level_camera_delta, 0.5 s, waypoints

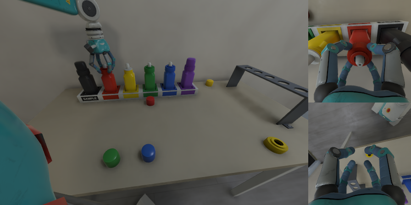R 447 90 28, 1 100 1, -59 0 80, 33, tips 0 -23 123, 23 0 123, 0 23 123, -23 0 123. L -233 178 487, 1 100 0, -66 1 -75, 45, tips 0 29 122, 29 0 122, 0 -29 122, -29 0 122. Base. Head 38 38. Camera 336, 0 62 79, 100 0 0

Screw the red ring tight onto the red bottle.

R500500500500500500499i500500500m500500500r500500499 L501500500499416500508t500504500i504500500m500496500r496500500 B500500500
